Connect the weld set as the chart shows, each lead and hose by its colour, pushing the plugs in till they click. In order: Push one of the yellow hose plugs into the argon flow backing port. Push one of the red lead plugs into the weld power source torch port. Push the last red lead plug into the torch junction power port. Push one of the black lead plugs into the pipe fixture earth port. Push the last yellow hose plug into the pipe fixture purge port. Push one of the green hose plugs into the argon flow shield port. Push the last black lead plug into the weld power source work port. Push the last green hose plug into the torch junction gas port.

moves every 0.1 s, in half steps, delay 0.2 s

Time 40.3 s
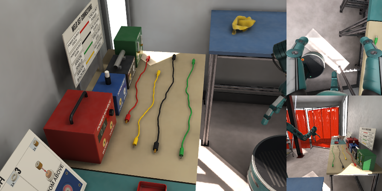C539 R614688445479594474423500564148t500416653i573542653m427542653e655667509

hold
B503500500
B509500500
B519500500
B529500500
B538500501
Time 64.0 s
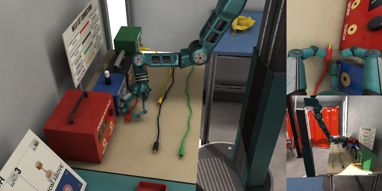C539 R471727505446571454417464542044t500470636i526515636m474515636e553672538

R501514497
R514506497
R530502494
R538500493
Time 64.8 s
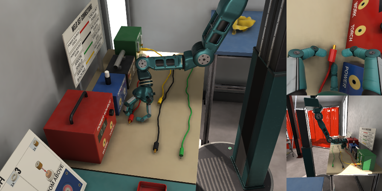C539 R478731503446571454417464542044t500470636i526515636m474515636e560675537

R502470499500498500500i498499500m502499500
R497474503500488500500t500502500m503498500
R502488506500476500500i498499500
R506496506500470500500m501500500
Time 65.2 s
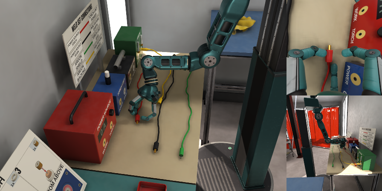C539 R481728502447571454416464542044t500470636i526515636m474515636e563676537

R505498507500468500500t500503499i497498498m503499498
R506498506500468500500t500501500i499500500m500500501
R506498504500470500500t500501500i498499499m502499500
R508498506500470500500t500500501i501501501m499501501
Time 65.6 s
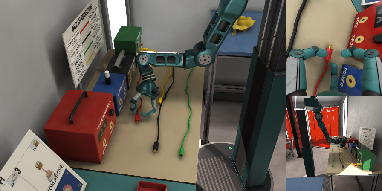C539 R483726503458570443409464522037t500473636i523513636m477513635e556673538

R506498504499470498500
R503498503
R501498502502494499500
hold
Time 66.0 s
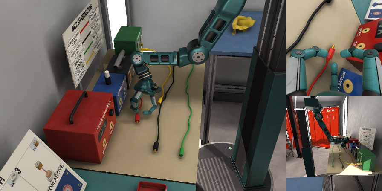C539 R484725504471570435407464503038t500473636i523513636m477513636e550670539

hold
R497502497500490500500
R490506495502482499500
R485510493502478499500
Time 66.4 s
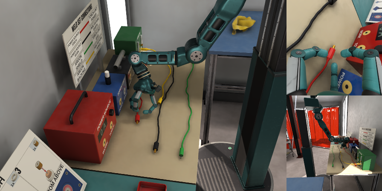C539 R485725504472571435407464502038t500473636i524514636m476514636e550670539

R487514492502480499500
R491518493502488499500
R497522492
R501520496
